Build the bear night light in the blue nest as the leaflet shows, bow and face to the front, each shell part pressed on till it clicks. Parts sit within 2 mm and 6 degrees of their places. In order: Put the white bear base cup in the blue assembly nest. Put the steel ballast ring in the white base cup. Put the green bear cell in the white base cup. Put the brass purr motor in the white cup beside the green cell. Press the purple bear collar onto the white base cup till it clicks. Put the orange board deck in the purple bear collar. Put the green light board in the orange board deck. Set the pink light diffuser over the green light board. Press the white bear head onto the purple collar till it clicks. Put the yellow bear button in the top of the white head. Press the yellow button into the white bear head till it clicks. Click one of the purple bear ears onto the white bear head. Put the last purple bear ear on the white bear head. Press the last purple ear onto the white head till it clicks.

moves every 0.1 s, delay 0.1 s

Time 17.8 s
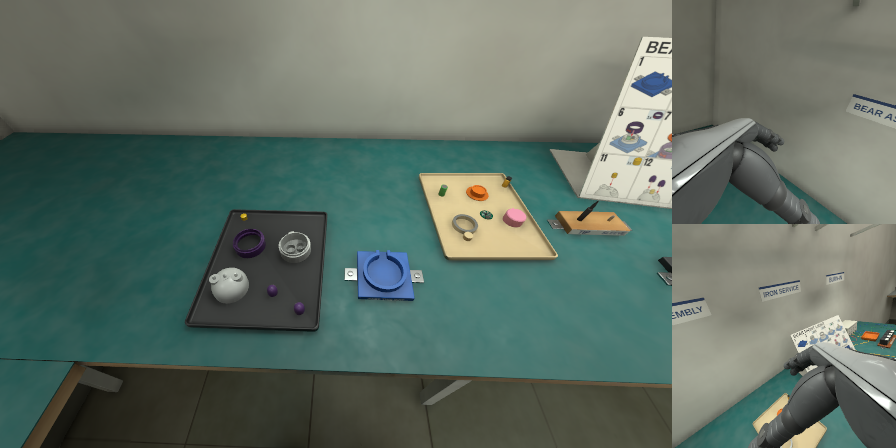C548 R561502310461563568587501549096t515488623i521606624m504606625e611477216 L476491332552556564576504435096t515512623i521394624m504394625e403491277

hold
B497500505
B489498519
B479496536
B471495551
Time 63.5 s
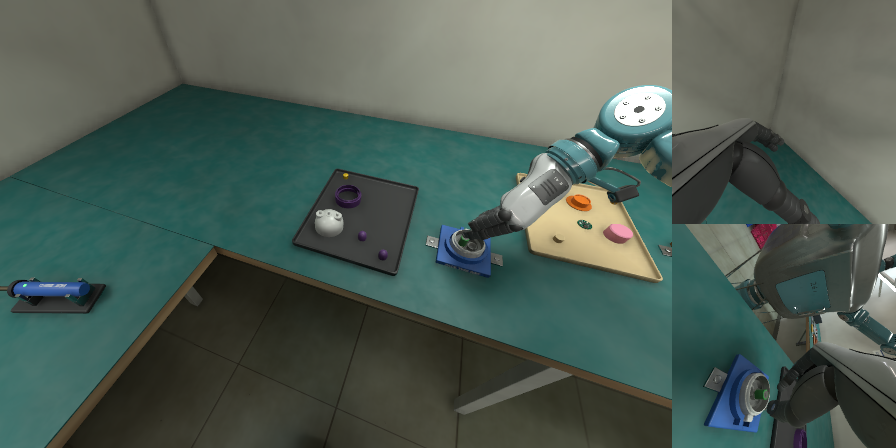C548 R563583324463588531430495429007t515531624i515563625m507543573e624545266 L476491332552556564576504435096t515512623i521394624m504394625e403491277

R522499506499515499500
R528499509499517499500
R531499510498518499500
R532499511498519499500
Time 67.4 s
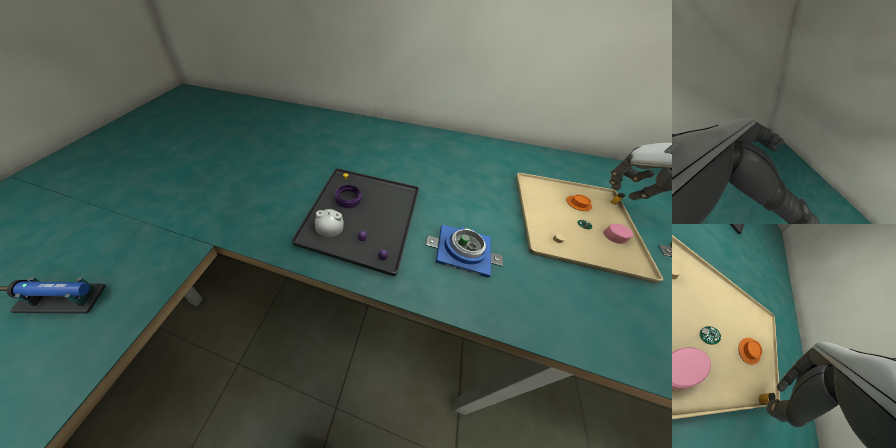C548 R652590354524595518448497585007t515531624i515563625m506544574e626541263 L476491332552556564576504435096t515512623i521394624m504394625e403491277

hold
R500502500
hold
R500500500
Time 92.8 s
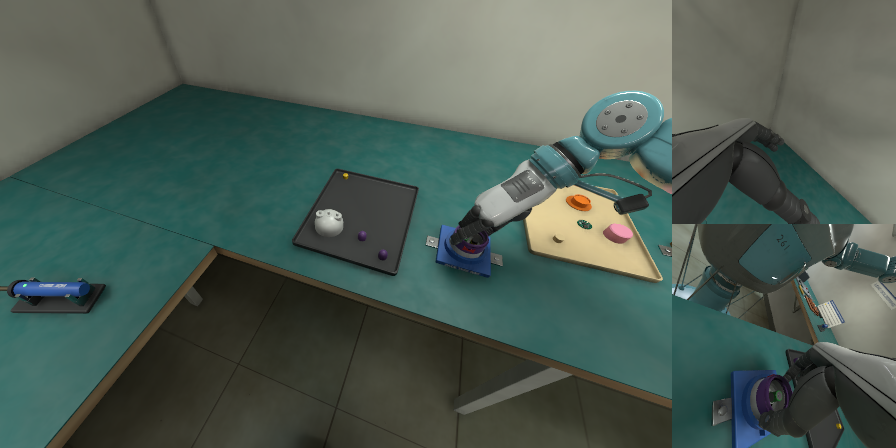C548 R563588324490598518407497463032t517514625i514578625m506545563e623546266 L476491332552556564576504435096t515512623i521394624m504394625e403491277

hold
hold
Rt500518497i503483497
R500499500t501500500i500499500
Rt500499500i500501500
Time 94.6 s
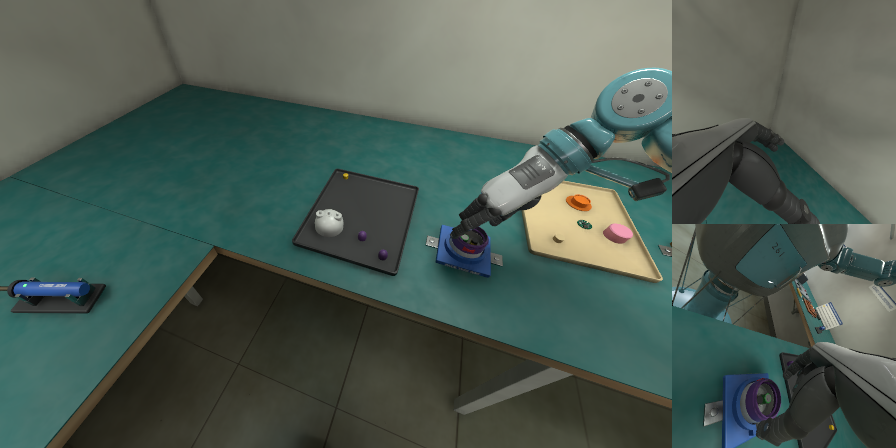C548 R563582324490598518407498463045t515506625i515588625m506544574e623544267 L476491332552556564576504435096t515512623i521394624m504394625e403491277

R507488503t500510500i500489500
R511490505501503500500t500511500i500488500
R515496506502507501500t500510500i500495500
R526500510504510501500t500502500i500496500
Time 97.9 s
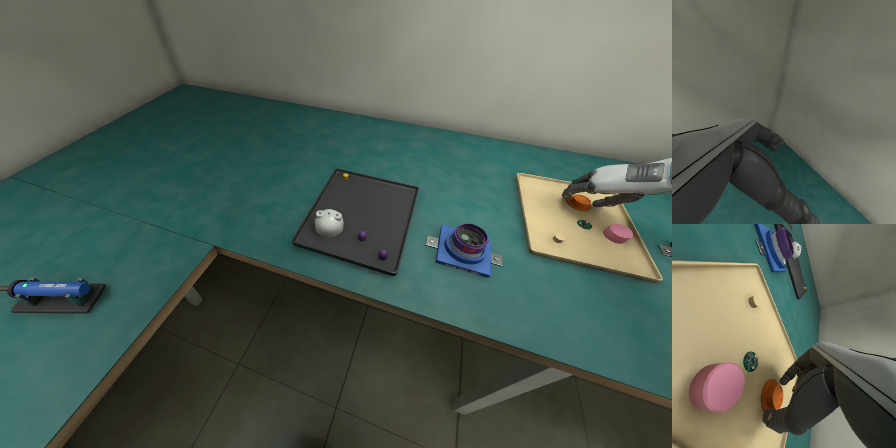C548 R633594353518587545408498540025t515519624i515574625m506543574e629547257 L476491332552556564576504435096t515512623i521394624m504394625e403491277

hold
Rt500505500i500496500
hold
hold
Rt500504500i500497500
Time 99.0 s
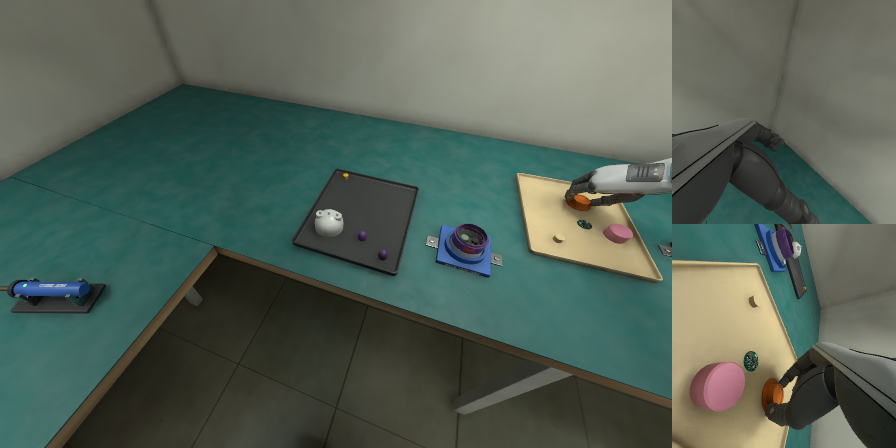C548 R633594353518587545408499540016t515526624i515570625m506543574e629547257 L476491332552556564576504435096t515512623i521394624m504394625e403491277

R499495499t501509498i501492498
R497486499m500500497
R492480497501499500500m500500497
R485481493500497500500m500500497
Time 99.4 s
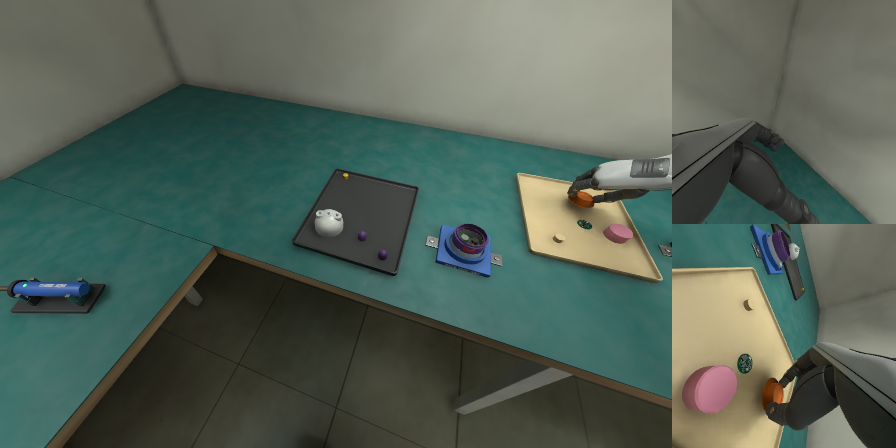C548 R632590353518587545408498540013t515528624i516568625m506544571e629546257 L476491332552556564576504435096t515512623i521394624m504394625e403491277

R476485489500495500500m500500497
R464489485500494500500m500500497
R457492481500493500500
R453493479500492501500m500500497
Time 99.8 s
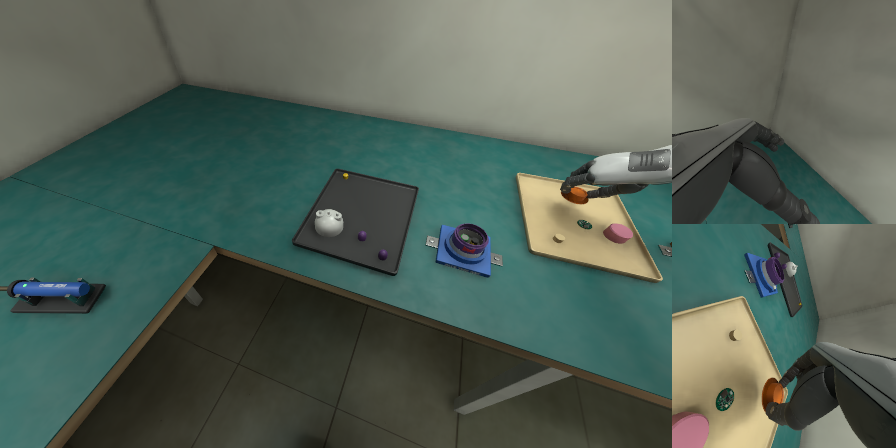C548 R620584348516587547406499533013t515528624i516568625m506544567e632544251 L476491332552556564576504435096t515512623i521394624m504394625e403491277

R452492479500491501500
R451491479500491500500m500500497e504494491
R450492479499491500500e503492493
R450492479499491501500e501496498
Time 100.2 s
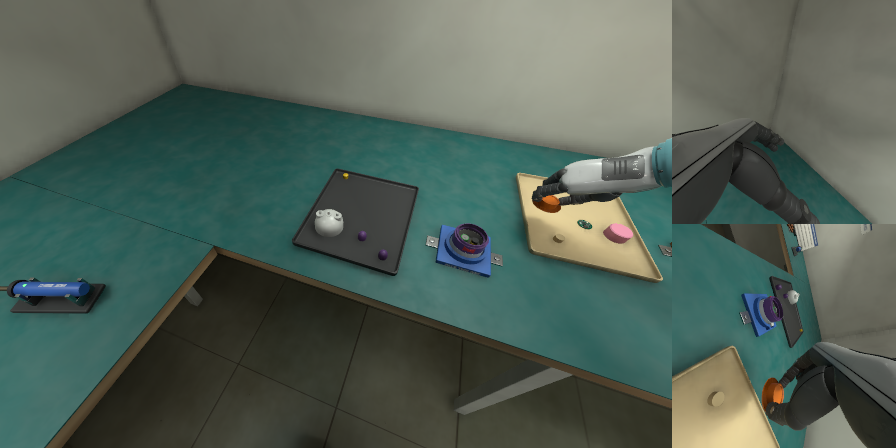C548 R599581339510587548402499521013t515528624i516568625m506544564e635542245 L476491332552556564576504435096t515512623i521394624m504394625e403491277

R451492479500491501500m500501499
R451492479500491501500
R453492480500492500500
R457493482500492500500
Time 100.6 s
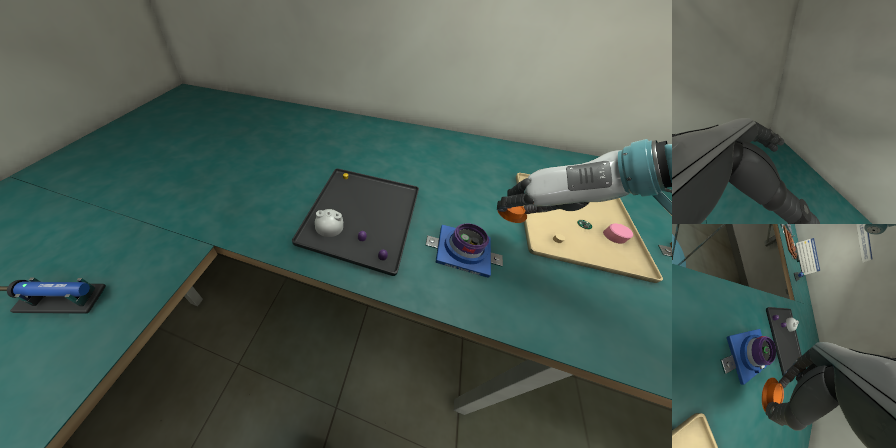C548 R578578329503587549400499509014t515528624i516568625m506545563e635541245 L476491332552556564576504435096t515512623i521394624m504394625e403491277

R465497485500493501500
R474503489499495501500
R483510493500497500500
R491516496500498500500
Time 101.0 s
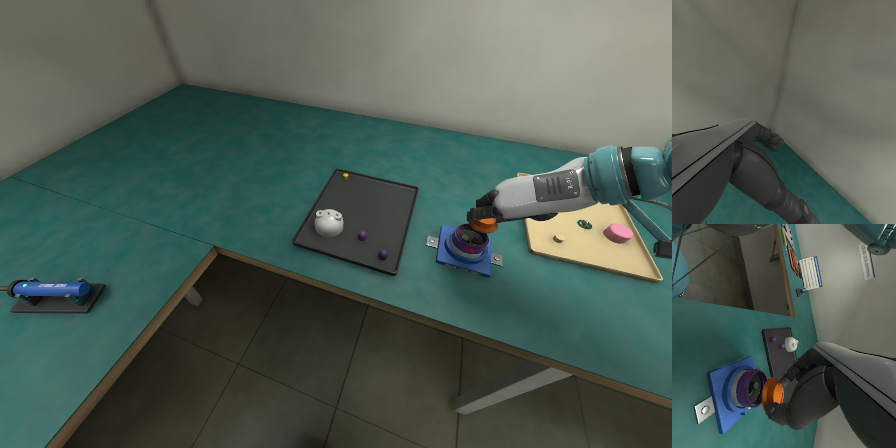C548 R564577324499587549400499500014t515528624i516568625m506545563e634542248 L476491332552556564576504435096t515512623i521394624m504394625e403491277

R497514498
R499507499
R500502500
hold
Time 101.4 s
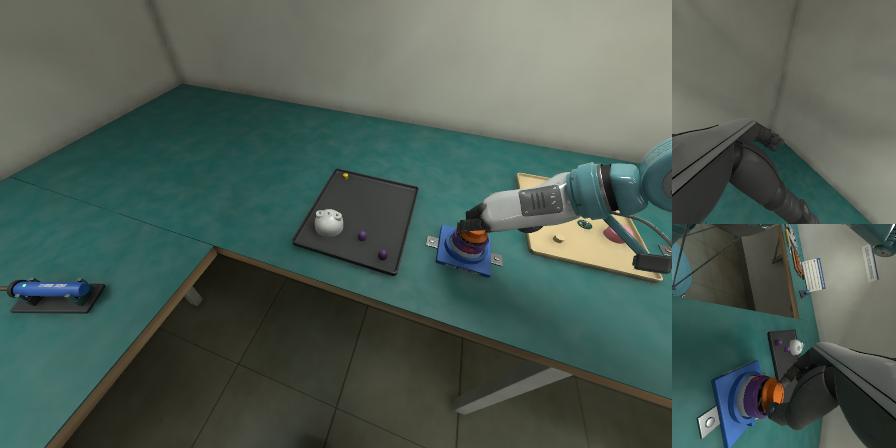C548 R562582323498587549400498499014t515528624i516568625m506545563e633544249 L476491332552556564576504435096t515512623i521394624m504394625e403491277

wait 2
R501501501
R502502501
R501505500
R500508500e500498500
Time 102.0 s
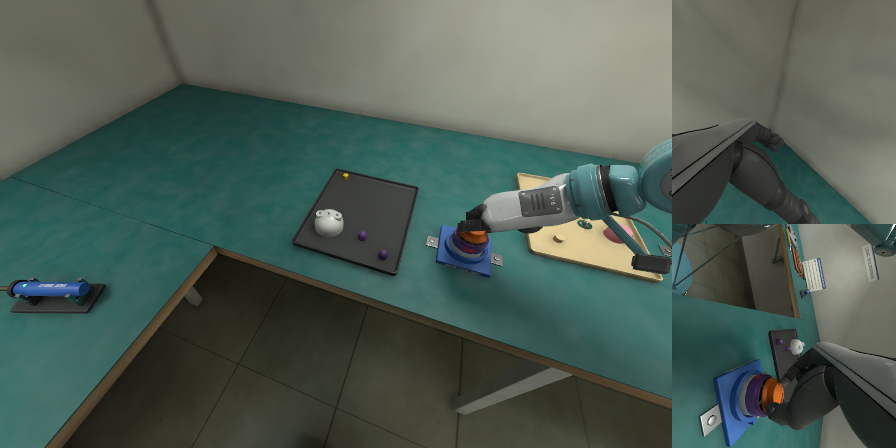C548 R563583323498587549400499499014t515528624i516568625m506545563e633544248 L476491332552556564576504435096t515512623i521394624m504394625e403491277

R500506500
hold
hold
hold
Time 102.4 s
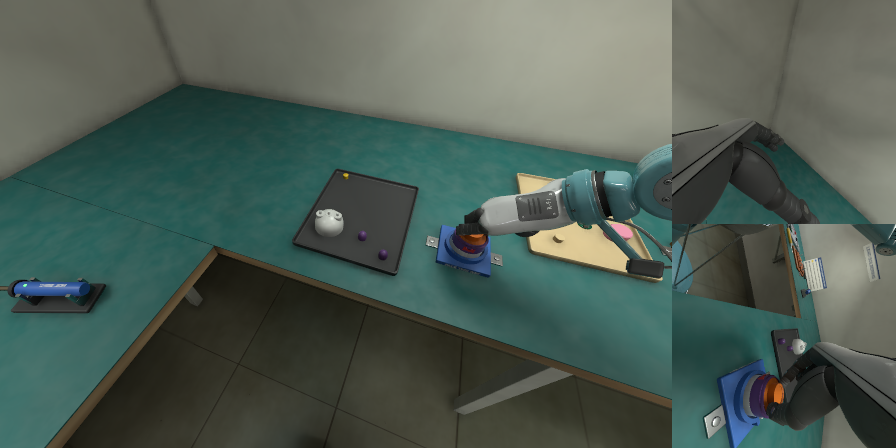C548 R563584323498587549400499499014t515528624i516568625m506545563e634543248 L476491332552556564576504435096t515512623i521394624m504394625e403491277

hold
Rt500503499i500496499
R501500500t501500500i500499500
Rt500499500i500501500
Rt500498500i500502500
R500500501t500497500i500503500
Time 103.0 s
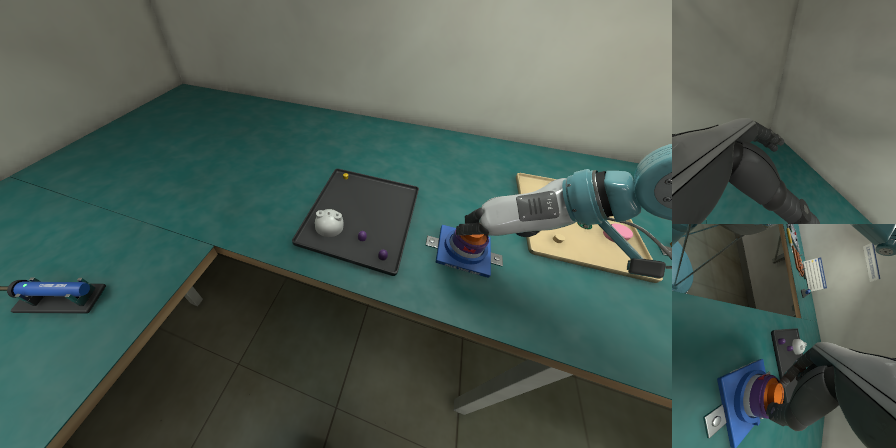C548 R563584323498587549400499499014t515528624i516569625m506545563e634543248 L476491332552556564576504435096t515512623i521394624m504394625e403491277

R500499501
R500494500t500496500i500503500
R500490500
R500492500t500495500m500499503
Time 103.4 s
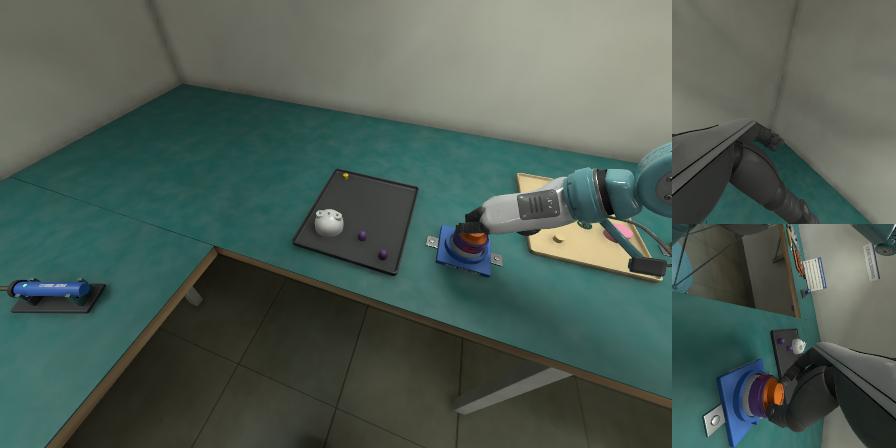C548 R563583323498587549400499499017t514526623i516571625m506545563e634543248 L476491332552556564576504435096t515512623i521394624m504394625e403491277

Rt501497501i500500501m500500506
Rt501497501m500500506
Ri500500501m500500506
Rm500500505
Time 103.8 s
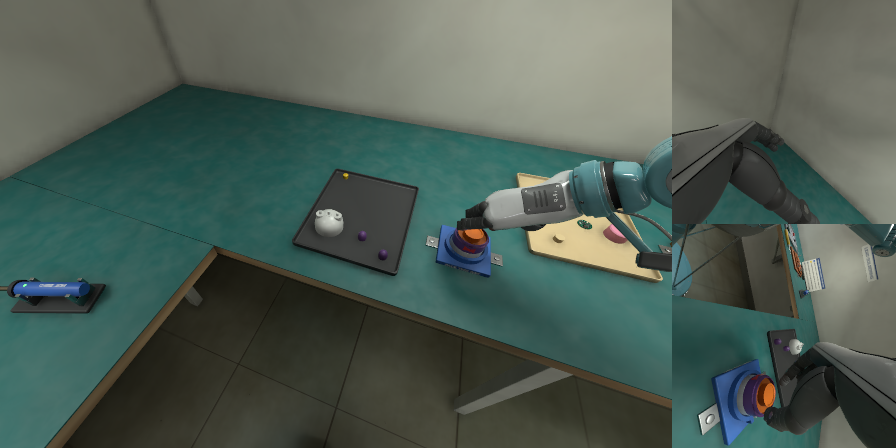C548 R563581323498587549400499499022t515521624i516573625m506544568e634542248 L476491332552556564576504435096t515512623i521394624m504394625e403491277

Rm500499505
hold
Rm500500502
Ri500501500
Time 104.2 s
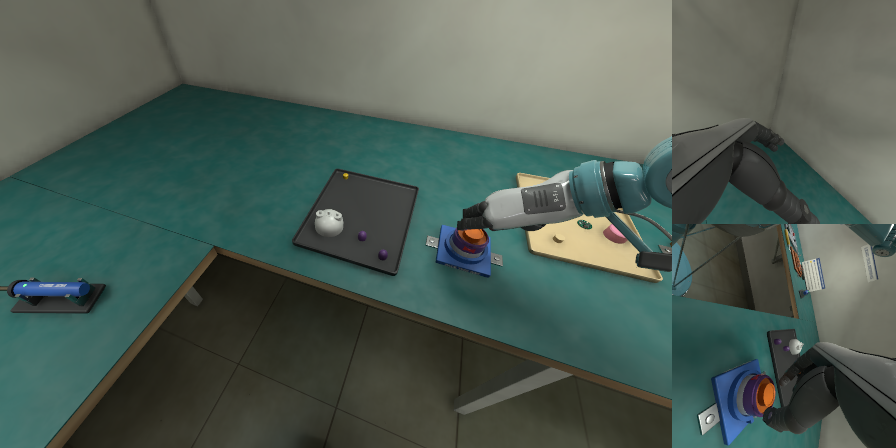C548 R563581323498587549400499499023t515520624i516573626m506543574e634542248 L476491332552556564576504435096t515512623i521394624m504394625e403491277

Rt500497501i499505501
Rt500487501i499516501
Rt500476500i500522500
Rt500473499i500525498
Rt500478498i500519497
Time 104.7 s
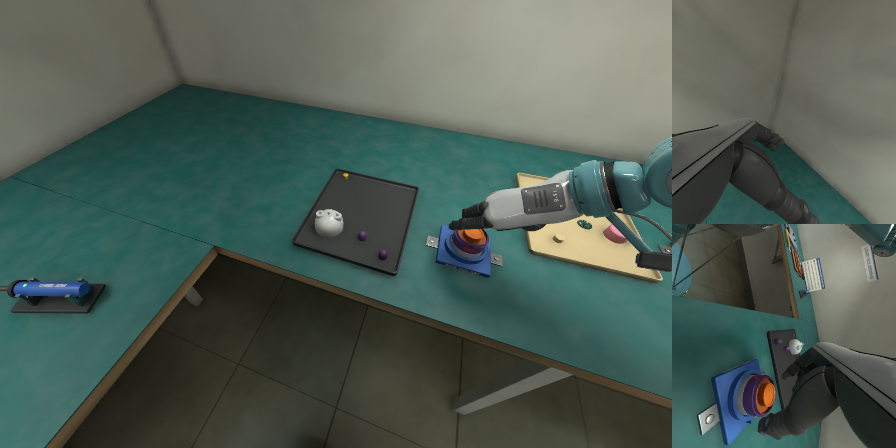C548 R563581323498587549400499499048t515505626i515591627m506544574e634542248 L476491332552556564576504435096t515512623i521394624m504394625e403491277

hold
hold
hold
hold
R502492500t500511502i500495502
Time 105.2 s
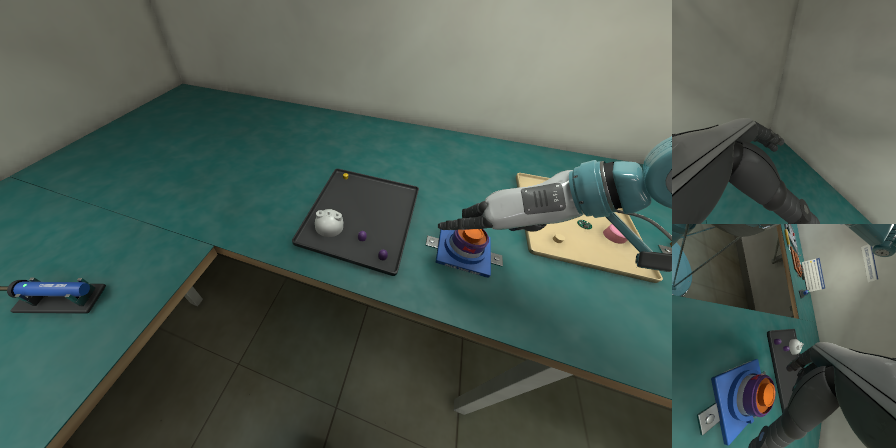C548 R563581323498587549400499499071t515488623i515606624m506544574e634542248 L476491332552556564576504435096t515512623i521394624m504394625e403491277

R505485501500501500500t500515501i500489502
R507487502499505500500t500517497
R508494503498509500500t500512493i500488498
R508499503498513500500t500512486i500490493
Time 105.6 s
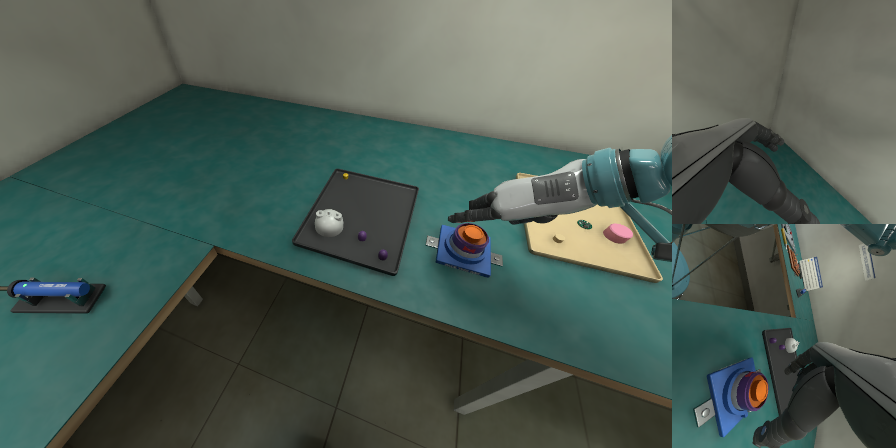C548 R565577324500587549400498502053t515502624i515596626m506544574e634541248 L476491332552556564576504435096t515512623i521394624m504394625e403491277

R508500503497516501500t501510486i501489488
R510501504497518501500t501511489i501488484
R513502505497518501500t501511494i501490488
R514502505497518501500i501490493
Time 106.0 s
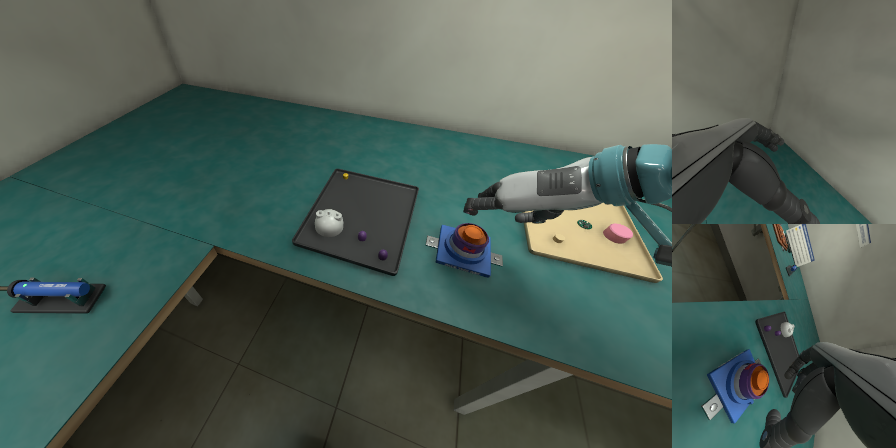C548 R569577325509589544403498524031t516516609i516581614m506544574e635540247 L476491332552556564576504435096t515512623i521394624m504394625e403491277

R515502505497518502500t500503499i499501501
R515502505497519502500t501509497i501495498m500500498
R515502505497519502500t501500500i500496500m499500500
R515502505497518502500t500499500m500500501
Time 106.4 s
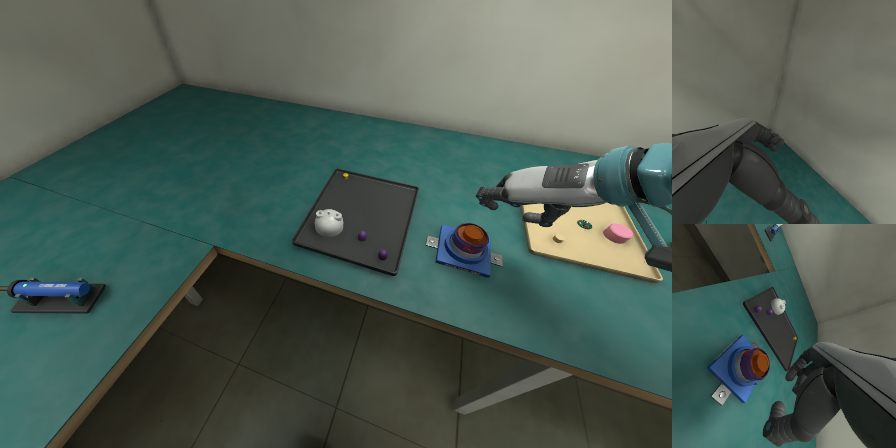C548 R576578327518592536413498550020t516524606i516575609m506544574e635540245 L476491332552556564576504435096t515512623i521394624m504394625e403491277

R515502505497518502500t500497501i501498500m500500501
R515502505497518502500t500507498i501491497m500500498
R515502505498518503500t500500501i500500499m500500499
R516503504498519503500t500499500i500502500m500500501e500497500
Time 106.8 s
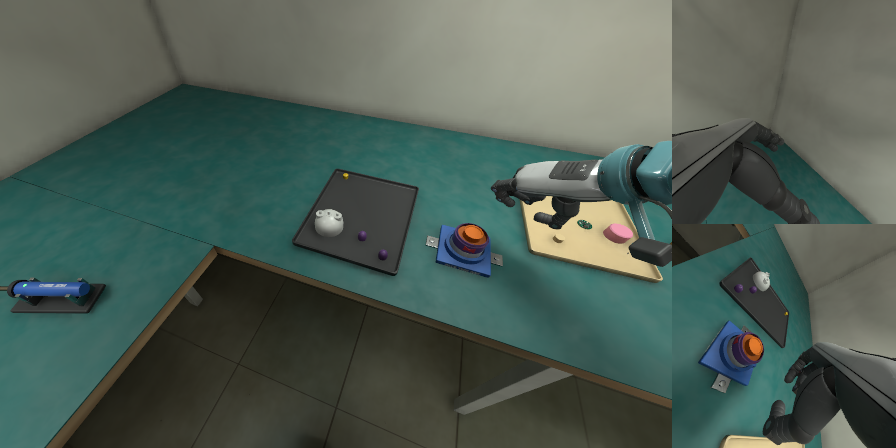C548 R583579329524594526430498571016t517525606i517568607m506544574e635540245 L476491332552556564576504435096t515512623i521394624m504394625e403491277

R516503504498519502500t500496501m500500501
R516502505499518503500m500500501
R516502505499518503500
R516502504499518503500
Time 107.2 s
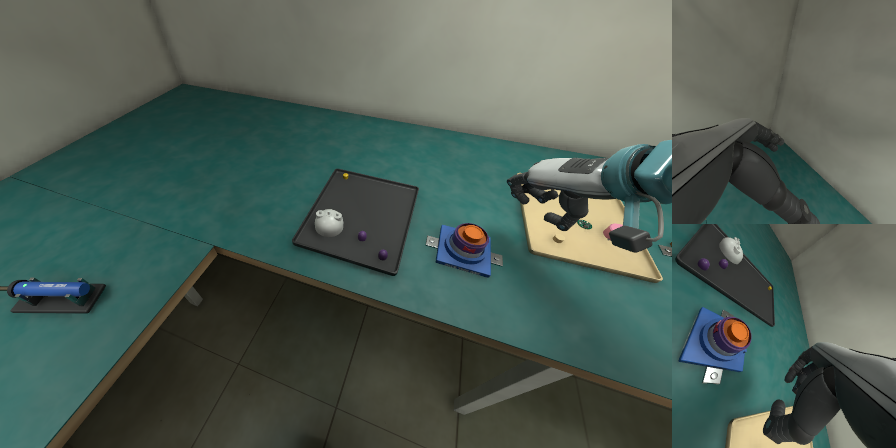C548 R589580330525595517452497588017t517524606i517570607m506544574e635540246 L476491332552556564576504435096t515512623i521394624m504394625e403491277

R515502504499518503500
R516502504499519503500
R516502504499519503500
R516502504500518503500
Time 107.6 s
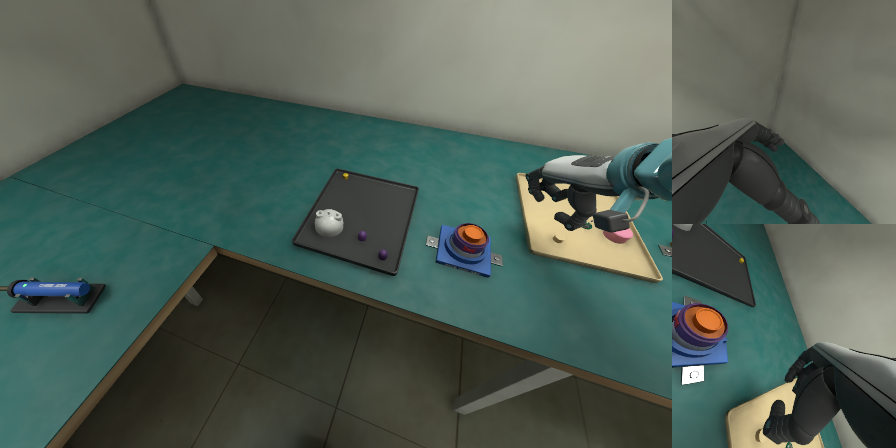C548 R596581332524597508478497598018t517524606i517570607m506544574e635540247 L476491332552556564576504435096t515512623i521394624m504394625e403491277

R516503504500518503500
R516503504500518504500
R516502504500518504500
R516502503501518503500
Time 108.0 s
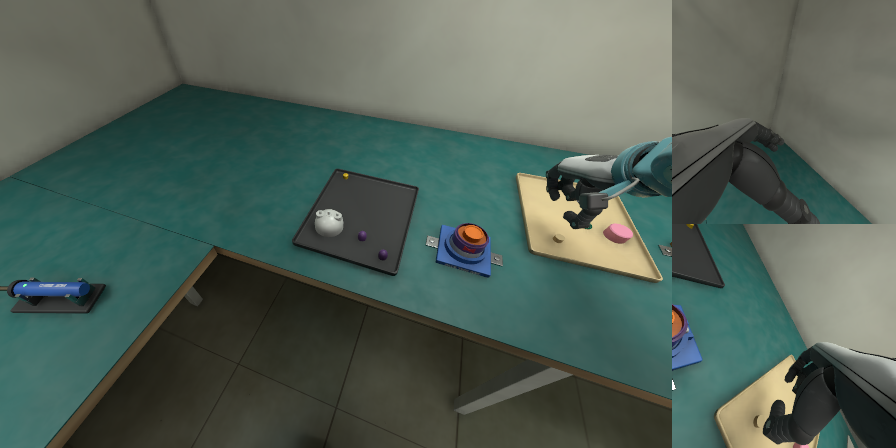C548 R603582333520598502505497600018t517524606i517570607m506544574e634541248 L476491332552556564576504435096t515512623i521394624m504394625e403491277

R516502503501518503500
R516502503501518503500e498498505
R516503504501519503500
R516502504502519503500
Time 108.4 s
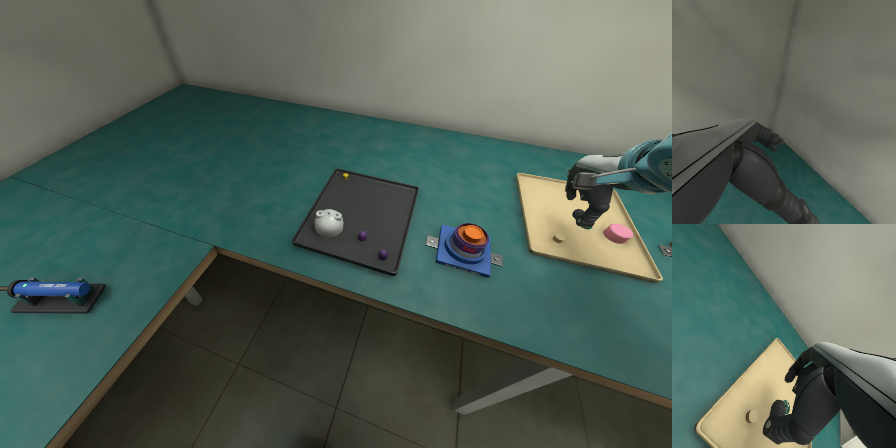C548 R610583334515599498532497595018t517524606i517570607m506544574e633541250 L476491332552556564576504435096t515512623i521394624m504394625e403491277

R515503503502518503500
R516503503502518502500
R515502503502518502500
R514502503502518502500
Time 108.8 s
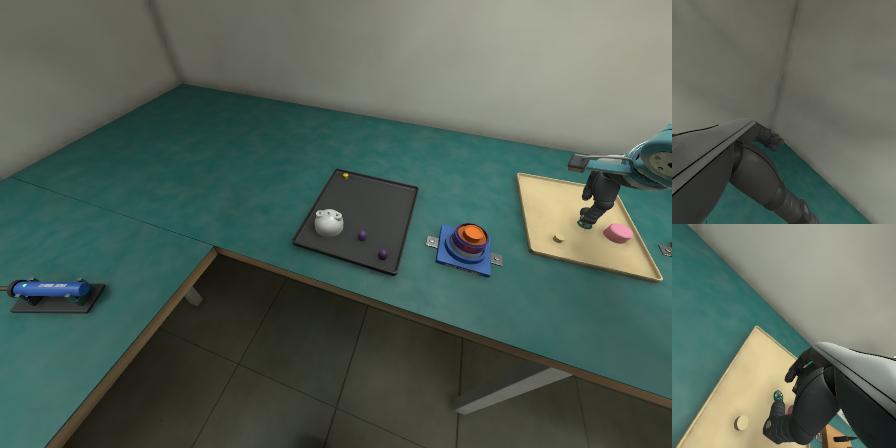C548 R616584336510599497557497582018t517524606i517570607m506544574e632542252 L476491332552556564576504435096t515512623i521394624m504394625e403491277

R514502503502518502500
R511503502503518502500
R508503501503518502500
R506503501503518502500
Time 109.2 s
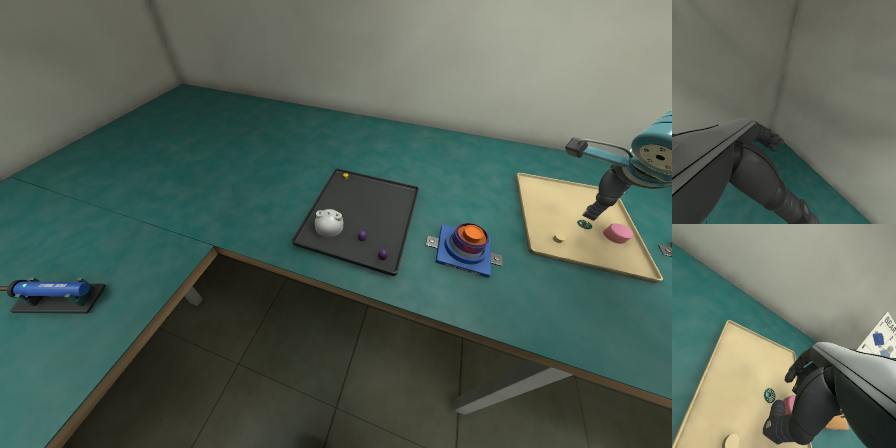C548 R622585337506600499577497564018t517524606i517570607m506544574e631543255 L476491332552556564576504435096t515512623i521394624m504394625e403491277

R506505501503516501500e495500509
R511513502502511501500
R515520504501505500500
R512524503
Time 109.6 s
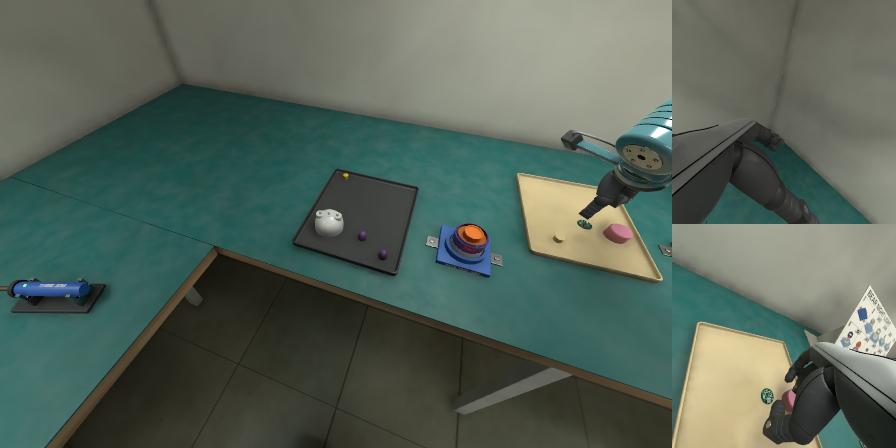C548 R625588338503600502589496545018t517524606i517570607m506544574e629544258 L476491332552556564576504435096t515512623i521394624m504394625e403491277

R506520501500500500500
R501512500
hold
hold
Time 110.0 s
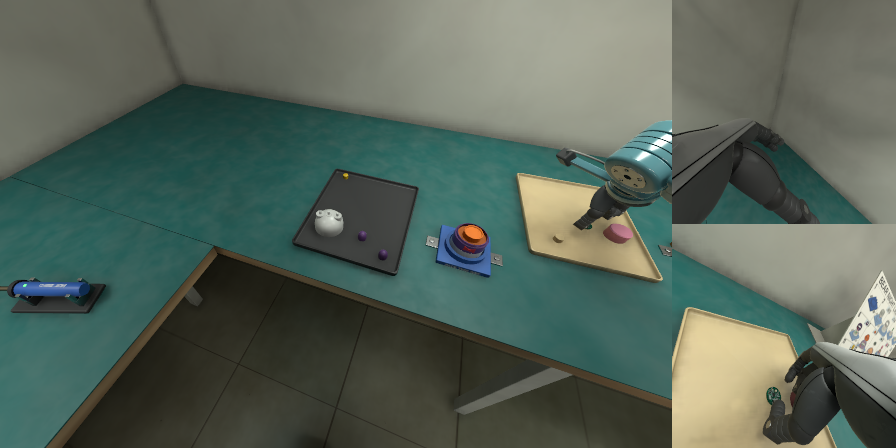C548 R628596339503600502590497544018t517524606i517570607m506544574e629547257 L476491332552556564576504435096t515512623i521394624m504394625e403491277

hold
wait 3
R500504501
R500508501
R500510501
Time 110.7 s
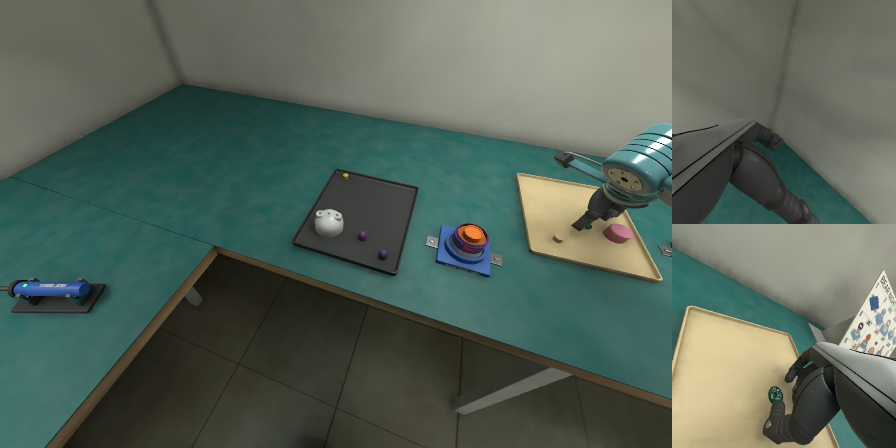C548 R628597339503600502590496544018t517524606i517570607m506544574e629547257 L476491332552556564576504435096t515512623i521394624m504394625e403491277

R500508500
R500505500
hold
hold
hold
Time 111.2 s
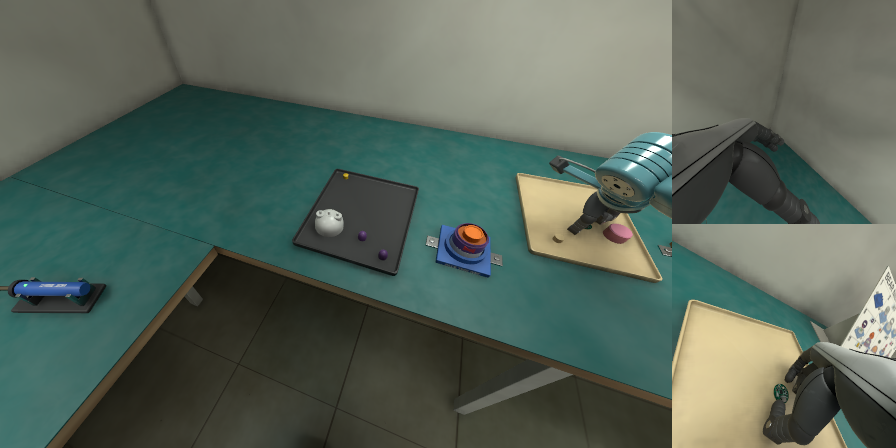C548 R628600339503600502590496544018t517524606i517570607m506544574e628548258 L476491332552556564576504435096t515512623i521394624m504394625e403491277

Rt501504501i500496501
R500501500
Ri500495500
Rt500503500i500495500
Rt500503500i500495500
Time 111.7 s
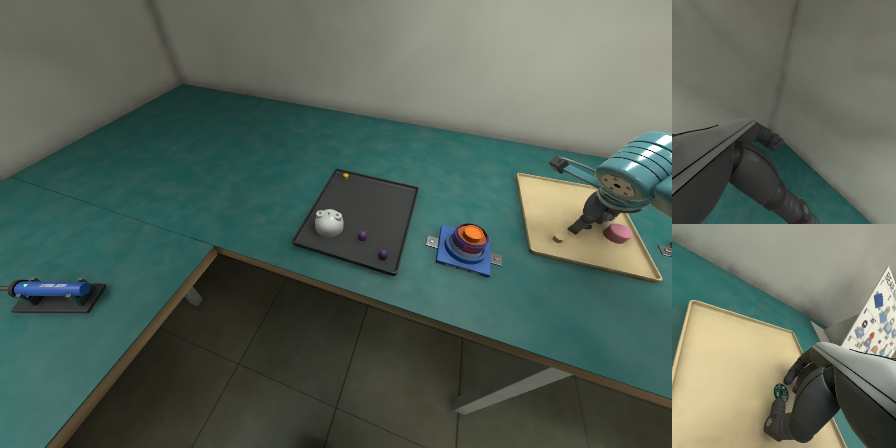C548 R628600339503600502590497544013t517526607i517566608m506544574e628548258 L476491332552556564576504435096t515512623i521394624m504394625e403491277

Ri501495500
Rt501503500i501495500
Rt500500499i500498499
Rt500502499i500497498m500500498
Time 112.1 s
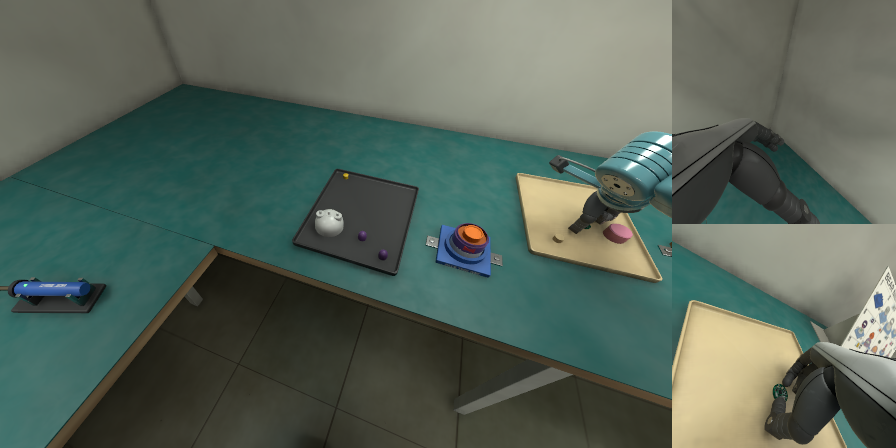C548 R628599339503600502590496544010t517528607i518563609m506544574e628548258 L476491332552556564576504435096t515512623i521394624m504394625e403491277

Rt500503498m500500497
R500496499t501504499i501495498
R499486499m500500497
R494476499t500502499i501495498m500500497
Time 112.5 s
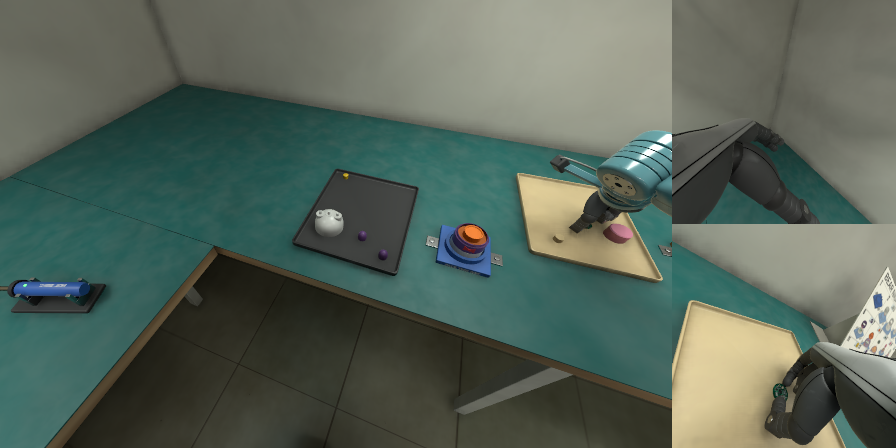C548 R628598339503600502590496544010t518528607i518563608m506544572e628548258 L476491332552556564576504435096t515512623i521394624m504394625e403491277

R486473497500498500500i500496499m500500497
R484478497500493500500m500500497
R490488497500487500500i501496498
R494495498500483500500t499501499m500500499e507493489
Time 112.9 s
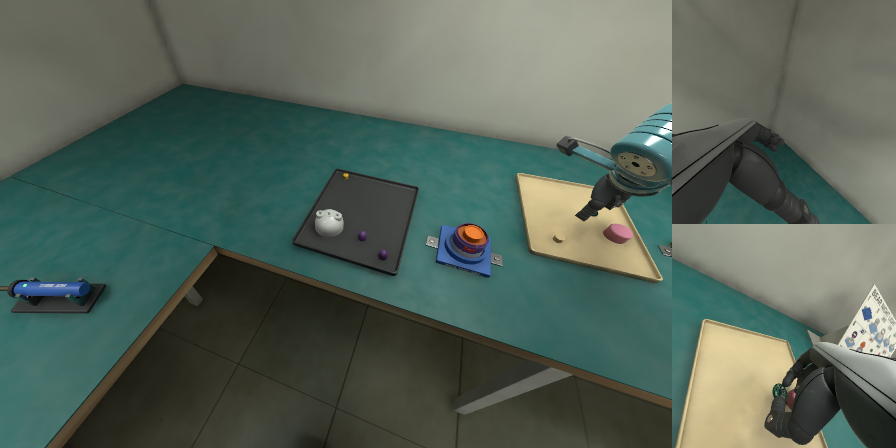C548 R623589338503600502587496550010t518529607i517563609m506544568e629545257 L476491332552556564576504435096t515512623i521394624m504394625e403491277

R495498499500482500500
R494498499500481500500
R492498499500481500500
R490498498500481500500
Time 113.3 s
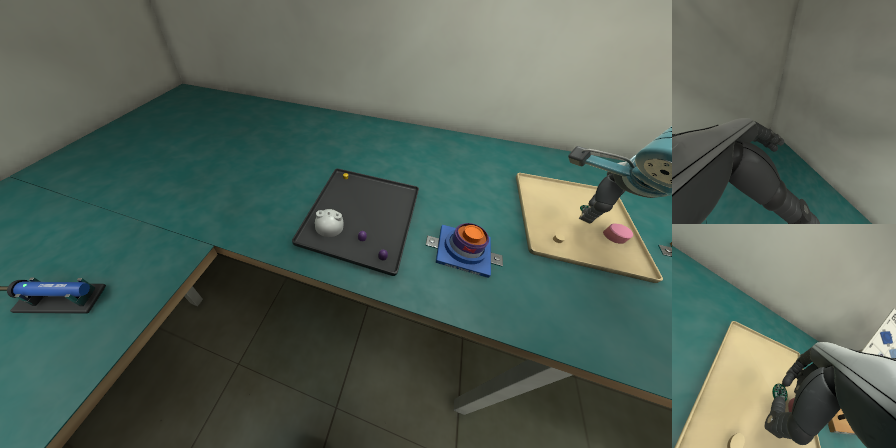C548 R621587337503600503570496571010t518528607i518563608m506544567e632543252 L476491332552556564576504435096t515512623i521394624m504394625e403491277

R489498497500481500500
R488498497500481500500
R487498497500481501500
R486498497499481501500
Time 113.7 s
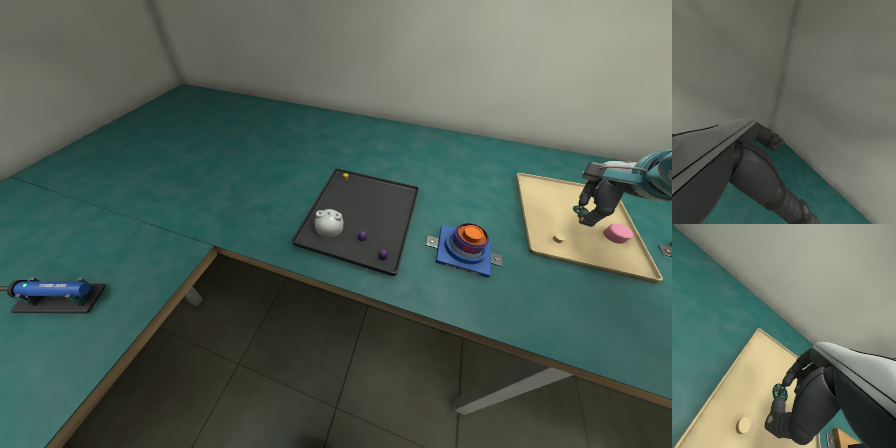C548 R616586336502600504547496588010t518528607i518563608m506544567e634543247 L476491332552556564576504435096t515512623i521394624m504394625e403491277

R486497497500481500500
R486497497500481500500
R487498497500481500500
R487498498500481500500
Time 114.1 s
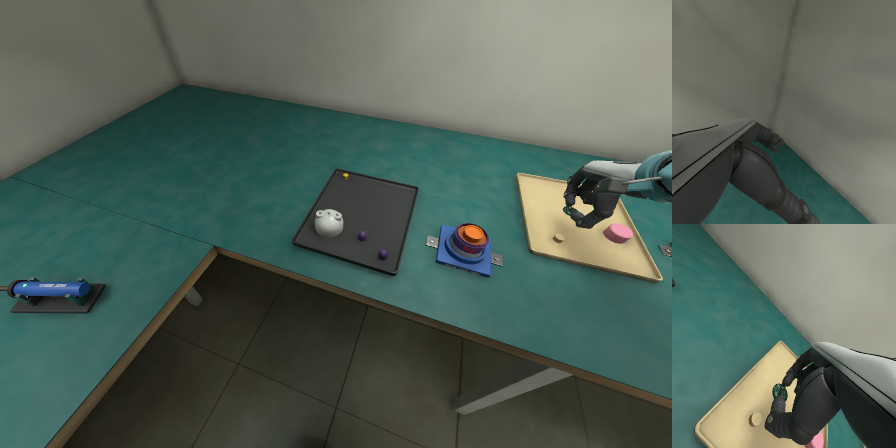C548 R610585335501600504520496598010t518528607i518563608m506544567e636542243 L476491332552556564576504435096t515512623i521394624m504394625e403491277

R486498498500481501500
R486498497500481501500
R487498497500482500500
R487498497500482500500
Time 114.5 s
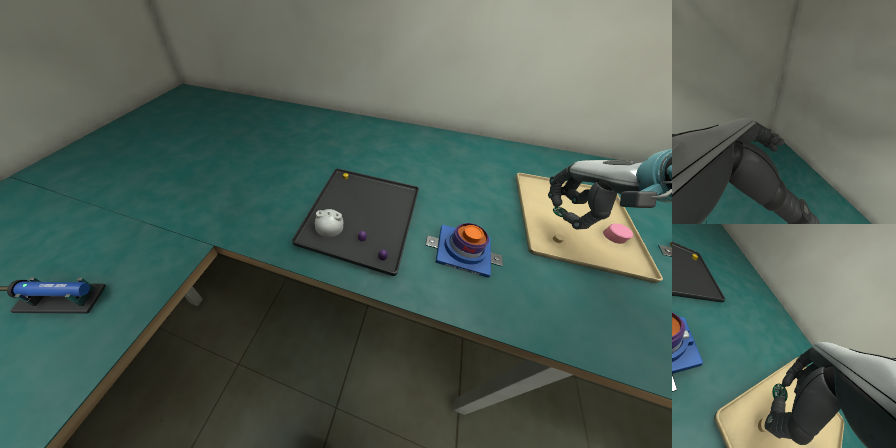C548 R604584334500600504492496600010t518528607i518563608m506544567e636542242 L476491332552556564576504435096t515512623i521394624m504394625e403491277

R486498497500481500500e500496501
R486497497500481500500
R486497497500481500500
R486498497499481500500
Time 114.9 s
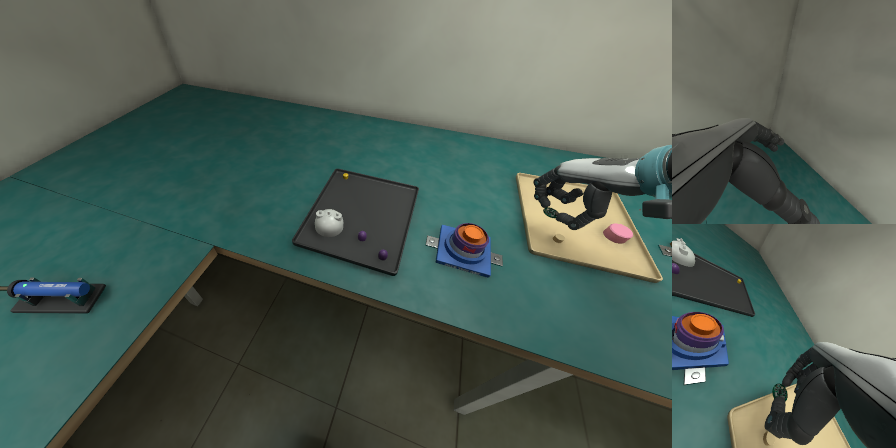C548 R598583332499600504465496594010t518528607i518563608m506544567e636541242 L476491332552556564576504435096t515512623i521394624m504394625e403491277

R486498498499481500500
R486497498500481500500
R487498497500481500500
R486498496500481500500
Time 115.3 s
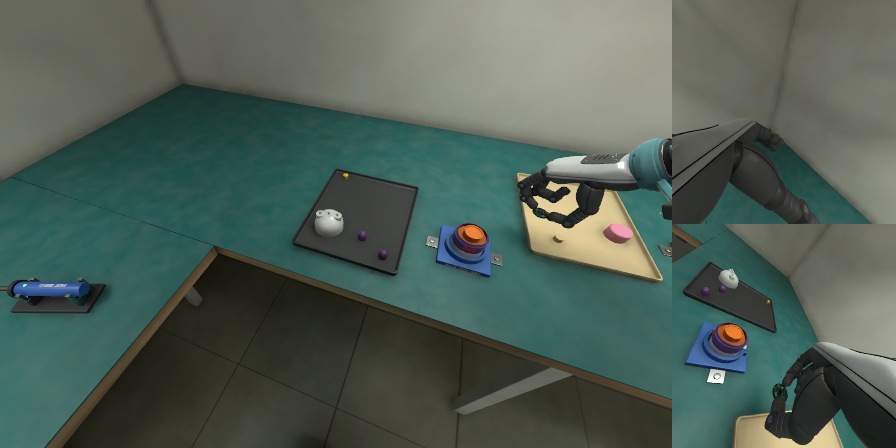C548 R592582331498600503440497580010t518528607i518563608m506544567e635541245 L476491332552556564576504435096t515512623i521394624m504394625e403491277

R486498497500481501500
R486498497500481500500
R486498497500481500500
R486498497500481500500
